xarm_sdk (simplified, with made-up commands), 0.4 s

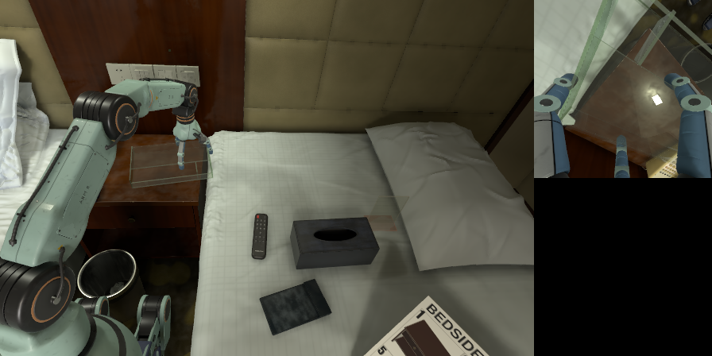R 616 -205 648, -2 1 -100, -20 98 2, 135, tips 0 -76 147, 64 35 148, -69 37 147. Base. Camera -297 -386 1444, 70 -9 -71, -6 -100 7
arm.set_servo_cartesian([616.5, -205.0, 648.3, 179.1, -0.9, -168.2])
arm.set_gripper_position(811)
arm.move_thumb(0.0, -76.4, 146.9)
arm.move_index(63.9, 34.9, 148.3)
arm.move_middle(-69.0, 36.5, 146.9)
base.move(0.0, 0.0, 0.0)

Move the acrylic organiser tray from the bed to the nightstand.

arm.set_servo_cartesian([653.1, -111.7, 619.4, 178.3, -1.4, -175.4])
arm.set_gripper_position(723)
arm.move_thumb(-2.0, -62.4, 149.9)
arm.move_index(31.9, 28.0, 151.3)
arm.move_middle(-29.0, 20.6, 150.9)
base.move(-0.2, 0.0, 0.0)
